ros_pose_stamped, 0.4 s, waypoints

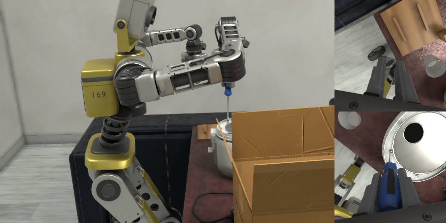R 379 42 322, -2 2 -100, 74 -67 -3, 24. L 290 390 243, -1 0 -100, 69 -73 0, 15. Base. Camera 128 -1618 817, 1 94 -33, 100 -4 -7
right_pose: {position: {x: 0.3788, y: 0.0415, z: 0.3216}, orientation: {x: -0.913, y: -0.407, z: 0.006, w: 0.015}}
right_gripper: {position: 0.0239}
left_pose: {position: {x: 0.2901, y: 0.3904, z: 0.2431}, orientation: {x: -0.929, y: -0.370, z: 0.003, w: 0.001}}
left_gripper: {position: 0.0145}
base: {forward: 0.0000, left: 0.0000, turn_left: 0.000}

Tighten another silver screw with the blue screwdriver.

right_pose: {position: {x: 0.3801, y: 0.0418, z: 0.3219}, orientation: {x: -0.913, y: -0.407, z: 0.006, w: 0.014}}
right_gripper: {position: 0.0000}
left_pose: {position: {x: 0.2903, y: 0.3905, z: 0.2429}, orientation: {x: -0.929, y: -0.370, z: 0.004, w: 0.001}}
